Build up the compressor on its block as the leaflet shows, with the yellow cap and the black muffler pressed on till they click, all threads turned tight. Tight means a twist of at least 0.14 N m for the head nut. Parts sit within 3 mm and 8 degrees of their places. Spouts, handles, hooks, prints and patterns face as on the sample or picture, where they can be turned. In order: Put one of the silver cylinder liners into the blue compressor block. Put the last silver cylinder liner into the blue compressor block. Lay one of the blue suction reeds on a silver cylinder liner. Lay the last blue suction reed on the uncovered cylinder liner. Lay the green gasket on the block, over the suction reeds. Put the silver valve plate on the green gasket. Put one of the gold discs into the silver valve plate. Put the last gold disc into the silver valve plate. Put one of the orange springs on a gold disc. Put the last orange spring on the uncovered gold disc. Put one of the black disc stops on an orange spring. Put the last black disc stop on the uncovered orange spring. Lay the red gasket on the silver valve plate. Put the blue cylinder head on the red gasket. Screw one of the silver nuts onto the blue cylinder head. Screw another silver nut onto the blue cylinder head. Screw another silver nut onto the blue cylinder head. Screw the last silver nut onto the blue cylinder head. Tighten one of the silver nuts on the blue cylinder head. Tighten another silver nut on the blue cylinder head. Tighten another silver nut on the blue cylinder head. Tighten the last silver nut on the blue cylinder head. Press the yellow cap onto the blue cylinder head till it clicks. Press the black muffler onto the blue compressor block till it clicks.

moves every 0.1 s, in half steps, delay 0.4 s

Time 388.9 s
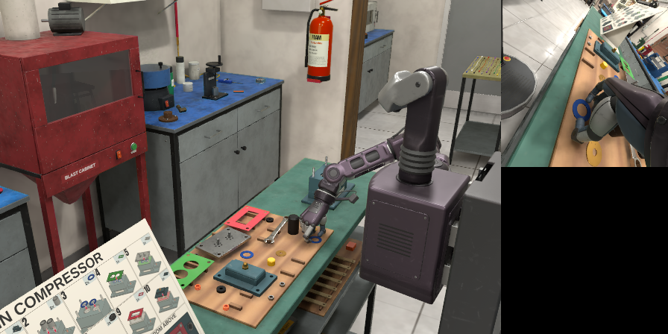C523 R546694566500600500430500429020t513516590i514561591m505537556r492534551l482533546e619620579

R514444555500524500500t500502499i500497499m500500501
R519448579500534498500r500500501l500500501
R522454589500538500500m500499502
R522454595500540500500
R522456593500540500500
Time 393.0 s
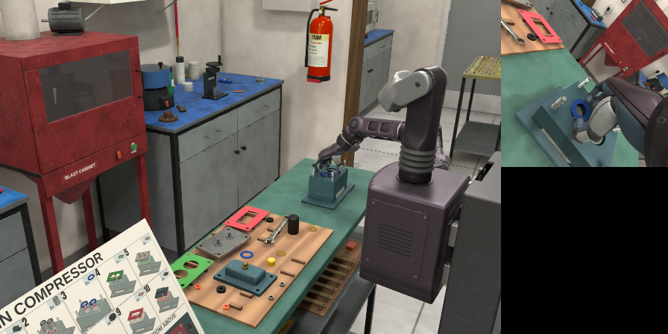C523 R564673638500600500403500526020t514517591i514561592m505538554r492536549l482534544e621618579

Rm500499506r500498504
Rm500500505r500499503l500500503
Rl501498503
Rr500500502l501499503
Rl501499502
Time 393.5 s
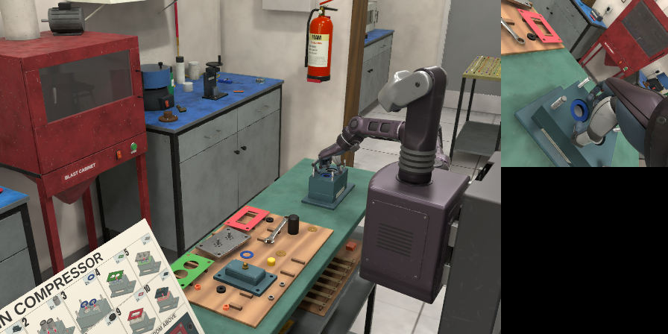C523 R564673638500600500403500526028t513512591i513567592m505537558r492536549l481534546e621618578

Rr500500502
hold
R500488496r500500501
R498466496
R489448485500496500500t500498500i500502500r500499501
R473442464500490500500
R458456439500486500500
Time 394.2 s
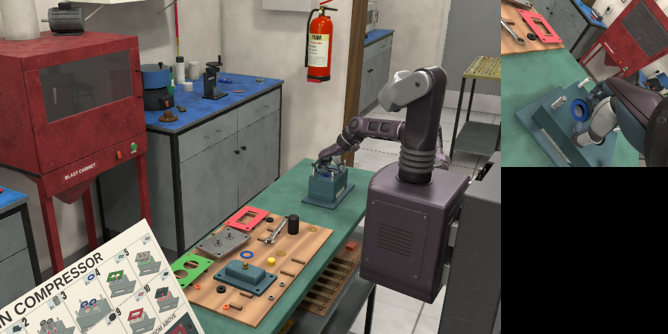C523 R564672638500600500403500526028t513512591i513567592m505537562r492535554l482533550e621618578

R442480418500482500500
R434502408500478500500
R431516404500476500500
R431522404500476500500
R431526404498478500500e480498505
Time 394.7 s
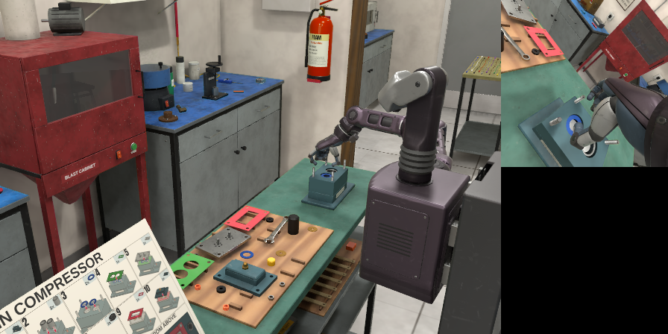C523 R558662630500600500402500519031t513510591i513569592m505537562r492534555l482533550e624616577

R432524406498478500500e470494508
R432524406500476500500
R431524404500476500500
R434524406500478502500
R434524406498478502500
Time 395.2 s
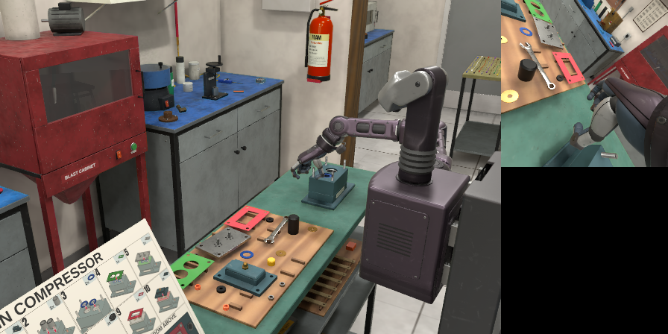C523 R541666607500600500400500500031t513510591i513569592m505537562r492534555l482533550e621615578

R431524404498476500500e437498510
R431526404500476500500e428496509
R432524406500478500500
R434524406500478500500
R434524406500478500500
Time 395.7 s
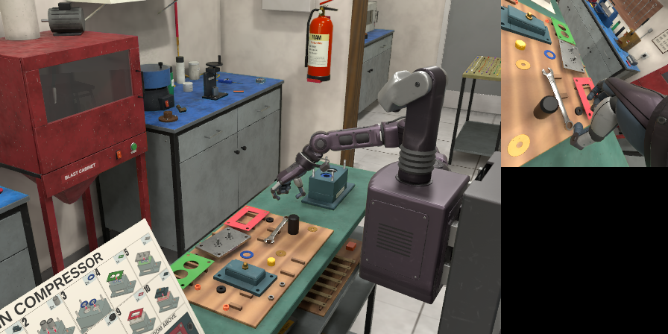C523 R524673584500600500402500480031t513510591i513569592m505537562r492534555l482533550e608616581

R436524408500478502500
R438522412500480502500e415506488
R447518425500482502500e423504485
R460512445500486500500
R478508465500492500500
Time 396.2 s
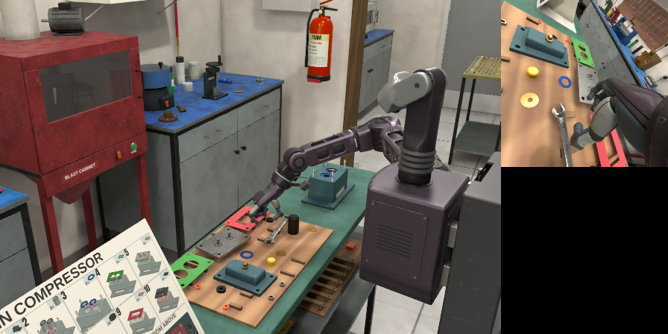C523 R507679561501600500408501461031t513510591i513569592m505537562r492534555l482533550e588617582

R491502483
hold
hold
hold
hold
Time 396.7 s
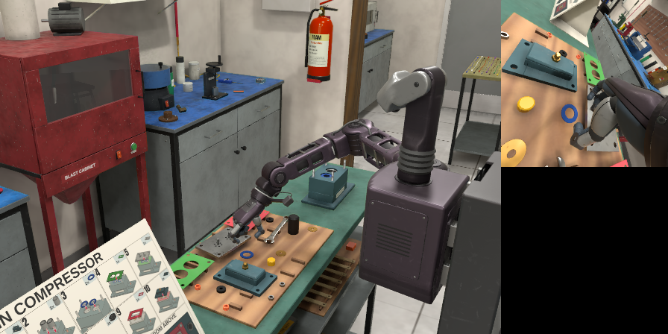C523 R496683547500600500413501450031t513510591i513569592m505537562r492534555l482533550e575618579

hold
R502500500
hold
hold
hold
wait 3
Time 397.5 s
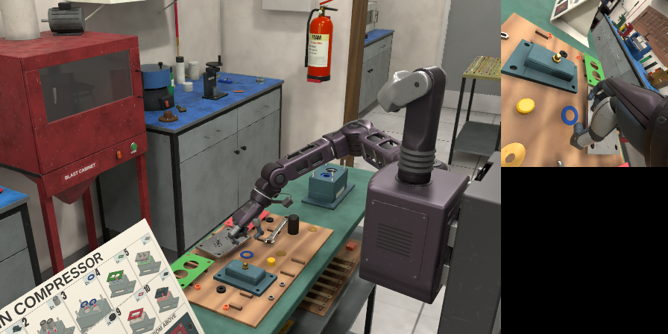C523 R496683547500600500413500450031t513510591i513569592m505537562r492534555l482533550e575618579

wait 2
R500518496
R500538494
R500544496
R500538498
R500530498
R502524496
R500514496
hold
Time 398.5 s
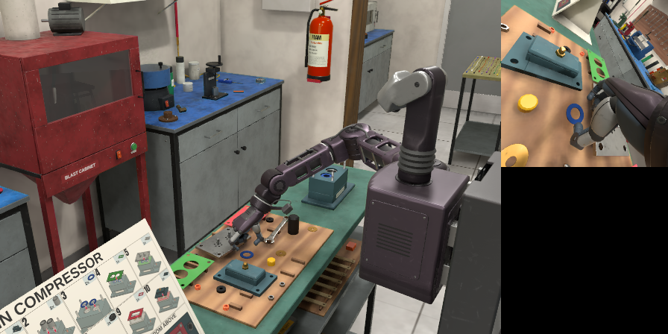C523 R496690546500600500413500450031t513510591i513569592m505537562r492534555l482533550e574622578

hold
Rt500503500i500496500
Rt500504500
Ri500495500
Rt501505500i501495500
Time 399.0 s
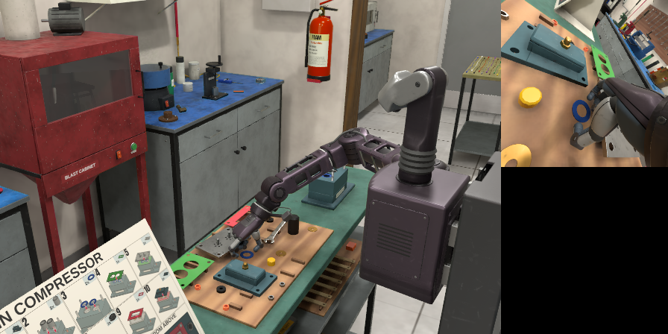C523 R496693546499600501413500450031t513510591i513569592m505537562r492533555l482533550e573624578

Ri501495500
Ri501495500
Ri500495500
Rt500499500i500499500
Rt500500499i500497499
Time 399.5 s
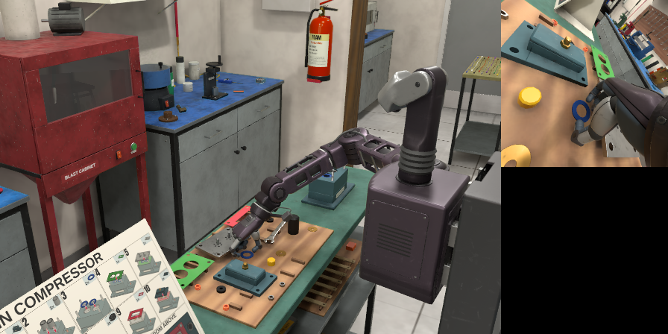C523 R496693546499600501413499450021t513515591i514562592m505537562r492533555l482533550e573624578

Rt500503498i501496498m500500497r500500498l500500498
Rt500503499
Rt500505499i501494498r500500497
Rm500500497l501500498
R504506498r500500498
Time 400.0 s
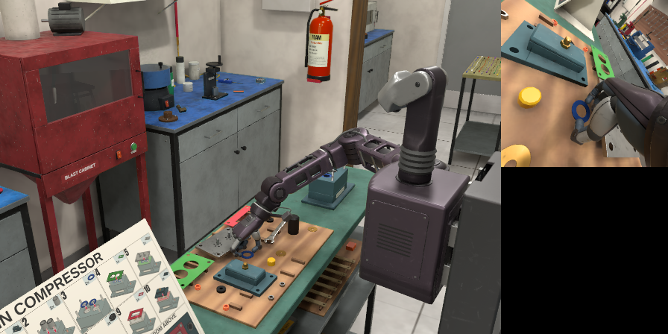C523 R496693546499600501413499450020t514515591i514560592m505537561r492534555l482533550e573624578

Rm500500497r500500498l501500498
R504506498498500498500
Rm500500498r500500498l500500498
hold
hold
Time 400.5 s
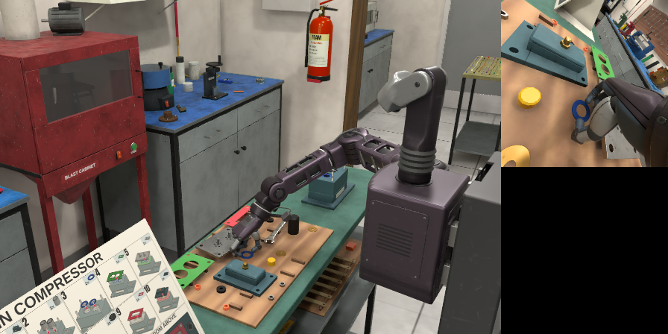C523 R496693546499600501413500450020t513516591i514560592m505537557r492534552l483533547e573624578

R504482500r499501498l500501499
R509460507500502498500
R522446529500510500500t501503499i501494499e539462513
R540450553500520500500t501502499i501496499r500501500
R557458576500530500500t500502499m500500501l500500501
R564464588500534500500m500500502r500500501
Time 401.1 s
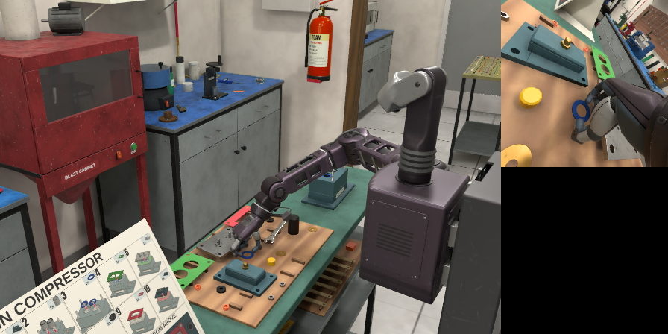C523 R496691546500600500413500450020t513516591i514560592m505537555r492534550l482533545e575622579

R568468592500534498500
R568470594500534498500e592488502
R566470594502534500500e584486496
R566470594502536500500
R568470592500536498500
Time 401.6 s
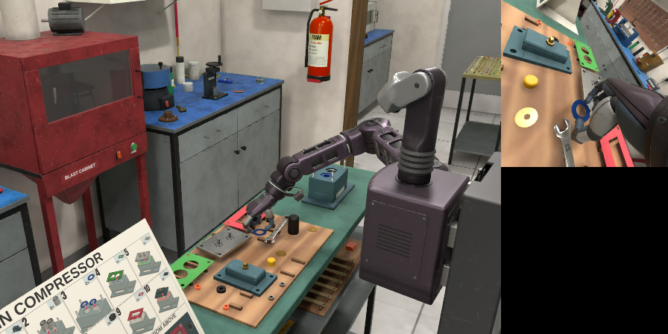C523 R507681561499600500406499467020t514516591i514560592m505537556r492535550l482534545e590617582

R568470592500534498500
R568470594500534500500
R566470594502534500500
R566468594502536500500
R566468594502536498500
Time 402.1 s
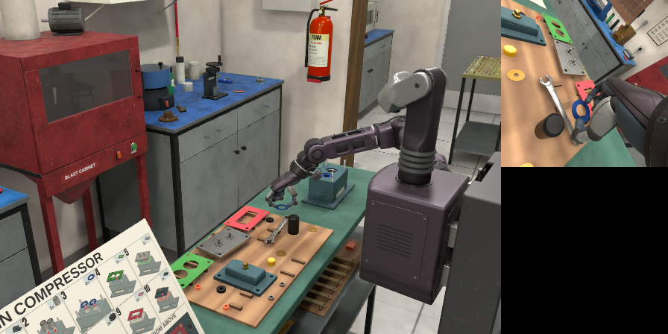C523 R526673587500600499400500500020t513516591i514560592m505537557r492535550l482534545e615615580

R566470592500536498500
R566470594500534500500
R566474594502534500500t500503499i500495498l500500501e514494493
R566482594502536500500e506492496
R566498594502536498500i501494498m500500499l501500500
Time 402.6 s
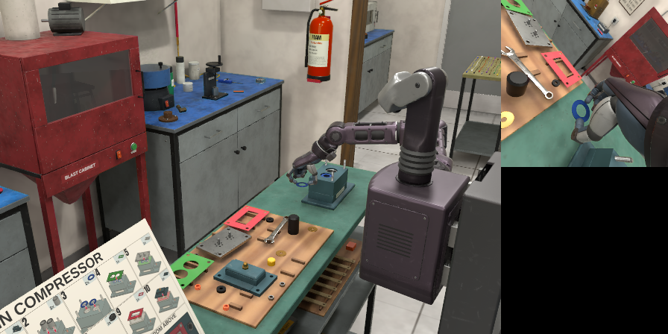C523 R543666611500600500405500530020t513516591i514560592m505537557r492535550l482534545e626616577

R566516592500534498500t501504498r500501499l500500499
R560530584500532500500m500500498
R551536573502528500500r500501498l500501499
R533538546502518498500
R515534521502508498500
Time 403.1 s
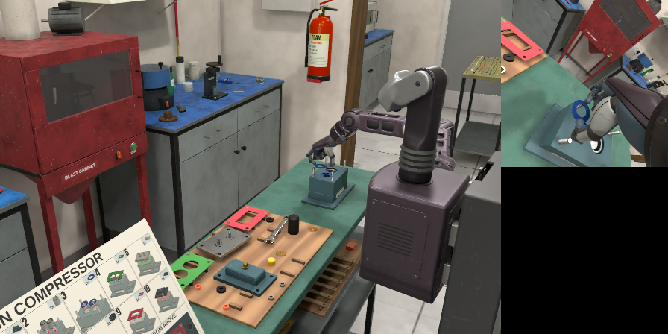C523 R560662635500600499418500557020t513516591i514560592m505537556r492535550l482534546e626615576

R502522504
Rt499502499i500495498
Rm500500501r500499501l500499501
Rm500500502r500499502
Rt500502499
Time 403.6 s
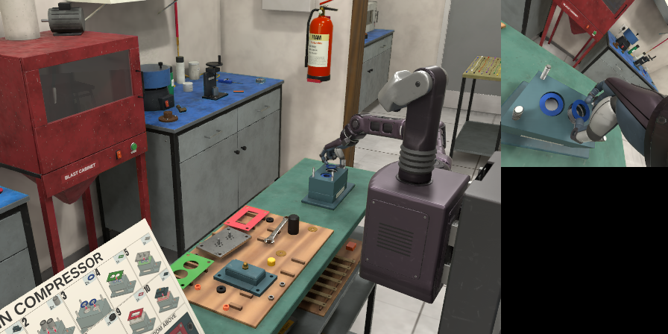C523 R570671648500600499428501570020t514516591i514560592m505537555r492536548l482535544e623617578

hold
hold
R498498496
hold
hold
hold
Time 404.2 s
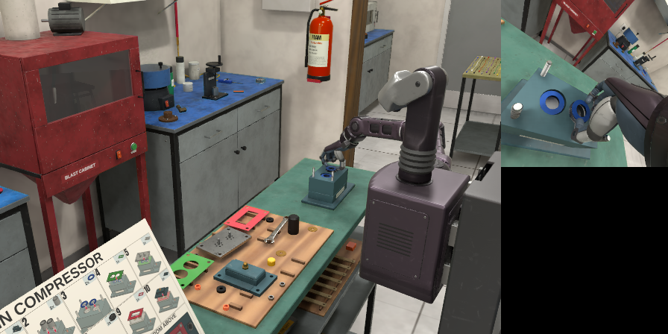C523 R569671648500600500428500570020t514516591i514560592m505537557r492535550l482534545e623617578

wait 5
R500500498500502500500
R502504498
R504506498502502500500t500501499i501497499
R504504496t500501500i500499500
Rt500499500i500501500
Rt499496500i499504500
Rt499494500i499507500
Rt499496499i499506499m500500503r500500502l500499502
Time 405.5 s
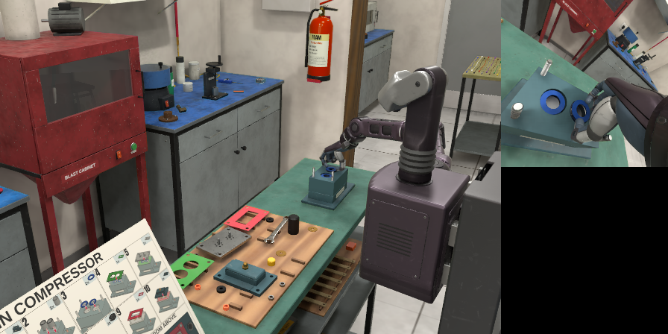C523 R570672649500600500429500571020t514516591i514560592m505537557r492535550l482534545e623617578

Rm500500504r500499503l501499502
Ri500501499m500500504r500498503l501499502
Rm500500503r500499503l501499502
Rl500500501
Rl500500501
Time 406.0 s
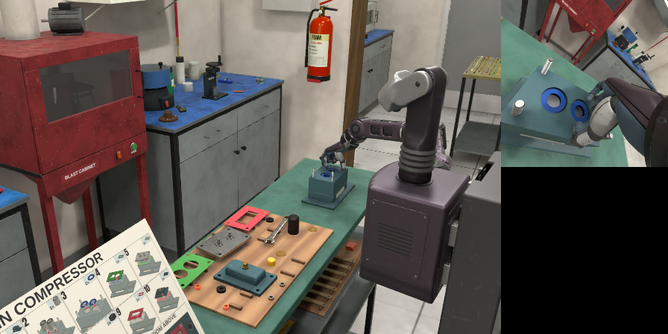C523 R570672648500600500429500571028t513511591i513567592m505537558r492535551l482533546e623617578

Rm500500501r500501501l500500501
Rl500500501
hold
R498484496
R498460496t500501500i500499500
R483450481t501503500
R461458459500498500500t501504500i501496500m500500498r500500499l500501499
R440472436500496500500m499500500r500499500l500500501
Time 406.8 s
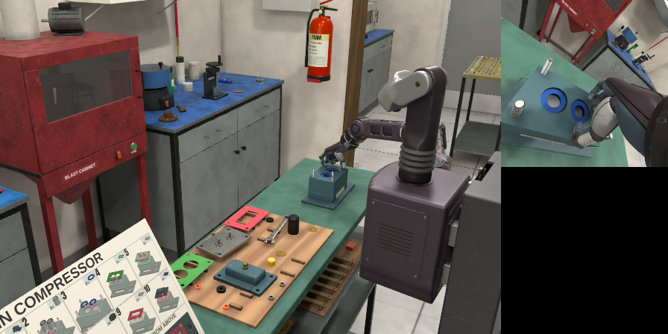C523 R570672648500600500429500571028t513511590i513567591m505537562r492534555l482532549e623617578

R426480421500494500500t500501500i500498500m499500500r500499500
R418486415t500504499i500496499m500500498r500500498l501500499e494490500
R416494413498494500500t500499500i500499500m501500500r500501500l501500500e486486503
R416502413498494500500t500501500i500496499m501500499r500501499l500501499
R418508415500494500500i500501501m500500502r500500502l500500501
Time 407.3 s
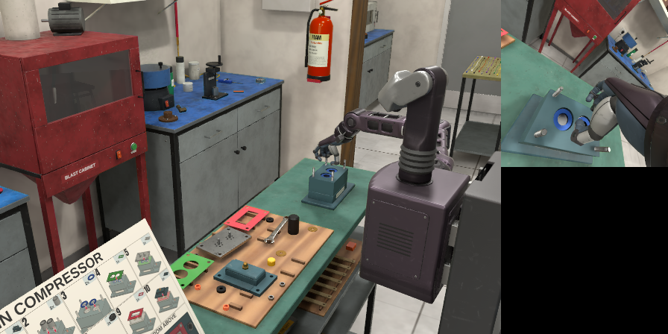C523 R559663638500600501428500569023t513515590i514564591m505537562r492533555l482532550e626615577

R418512415500496500500r500500501
R418514413498496502500
R418514413498494502500i500501500
R418514413500494500500e437490512
R418514415500494500500e431490511
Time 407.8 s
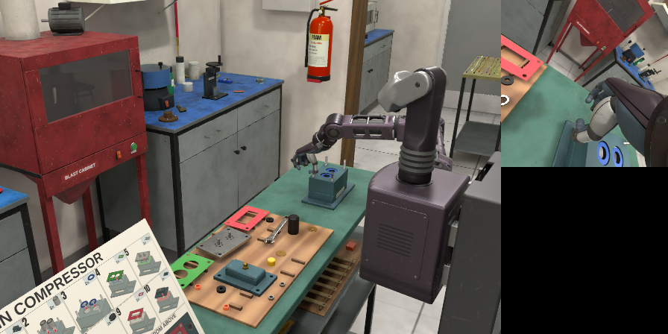C523 R539663617500600501425500566020t513516590i514562592m505537562r492534555l482533550e619613579

R418514415e422488507
R418514415500496500500
R418512415500494500500
R418512413500494500500
R420514413500494500500
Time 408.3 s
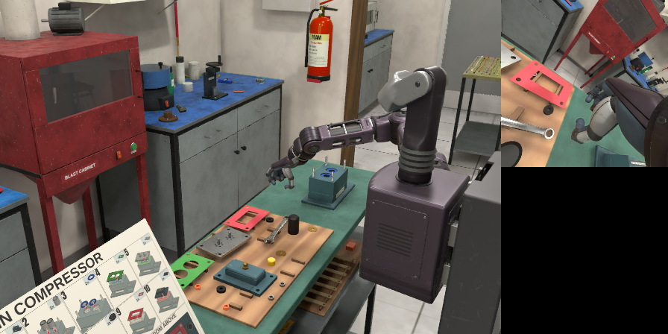C523 R518667596500600500422500563020t513516590i514563592m505537563r492534555l482533550e603611582

R418514413500494502500e405498482
R420514415e406498476
R420512415500496500500
R418512415500494500500
R418512415500494500500
